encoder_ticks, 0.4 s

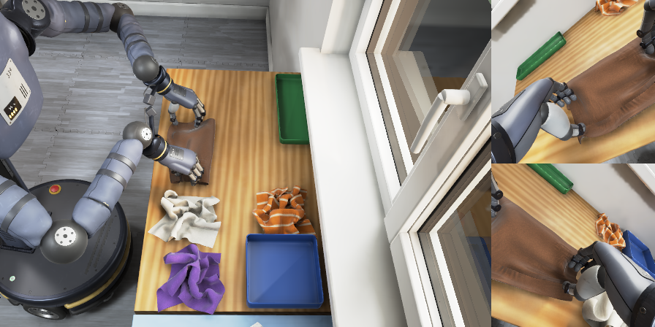R joints 66 21 -82 103 33 -79 74, 533 20 783, 0 5 -100, 99 16 1, 29, tips 15 25 124, 21 69 125, 4 69 125, -13 70 121, -28 72 109. L joints 42 52 -56 124 30 -84 69, 494 207 788, 0 -5 -100, -99 -15 0, 49, tips 15 -15 125, 21 -79 126, 4 -79 125, -13 -80 121, -28 -82 109. Torso joints 592. Base. Camera 755 -698 1846, -4 59 -80, 99 14 5
2795,2283,1112,3215,2420,1147,2890,29,15,25,124,21,69,125,4,69,125,-13,70,121,-28,72,109,2525,2641,1416,3458,2393,1097,2838,49,15,-15,125,21,-79,126,4,-79,125,-13,-80,121,-28,-82,109,592,0,0,2048

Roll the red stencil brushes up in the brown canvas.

2786,2282,1105,3212,2403,1156,2894,29,15,25,124,21,69,125,4,69,125,-13,69,121,-28,73,109,2511,2640,1410,3453,2373,1112,2843,51,15,-14,125,21,-79,126,4,-80,125,-13,-81,122,-28,-82,109,592,0,0,2048
